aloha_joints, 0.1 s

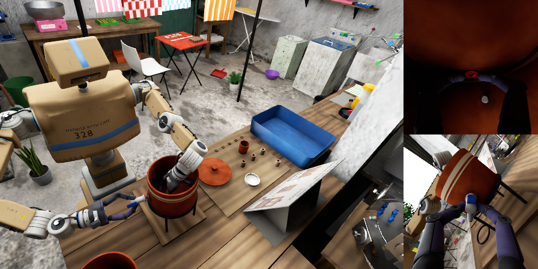R joints 80 35 -109 85 27 27 -130, 504 -17 179, 23 97 7, 54 -7 -84, 14, tips 0 -15 145, 0 15 146. L joints 96 -2 -146 11 51 98 30, 510 85 141, -24 -44 -86, 87 -49 0, 21, tips 0 20 130, 0 -17 131. Torso joints 415. Base. Camera 970 -132 907, -57 50 -65, 60 79 9
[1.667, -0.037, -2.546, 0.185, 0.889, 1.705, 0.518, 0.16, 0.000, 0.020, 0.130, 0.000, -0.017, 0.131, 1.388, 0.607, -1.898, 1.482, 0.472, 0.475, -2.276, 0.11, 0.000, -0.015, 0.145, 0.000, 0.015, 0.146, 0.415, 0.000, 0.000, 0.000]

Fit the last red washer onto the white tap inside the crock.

[1.673, -0.036, -2.541, 0.188, 0.897, 1.709, 0.529, 0.05, 0.000, 0.017, 0.129, 0.000, -0.011, 0.128, 1.388, 0.607, -1.898, 1.482, 0.473, 0.475, -2.275, 0.00, 0.000, 0.011, 0.130, 0.000, -0.021, 0.124, 0.415, 0.000, 0.000, 0.000]
